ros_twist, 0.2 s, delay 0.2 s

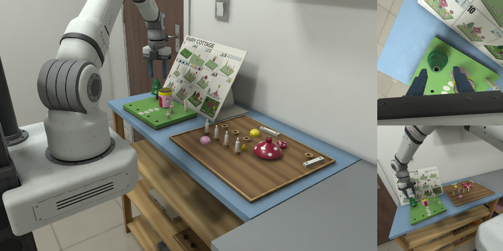R 544 444 937, 0 0 -100, 61 -79 0, 50. Base. Camera -125 -709 1342, 53 73 -44, 81 -58 1

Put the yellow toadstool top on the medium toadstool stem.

twist: {linear: {x: 0.058, y: -0.213, z: -0.011}, angular: {x: 0.01, y: 0.00, z: -0.28}}
gripper: {position: 0.050}
cmd_vel: {linear: {x: 0.000, y: 0.000}, angular: {z: 0.00}}
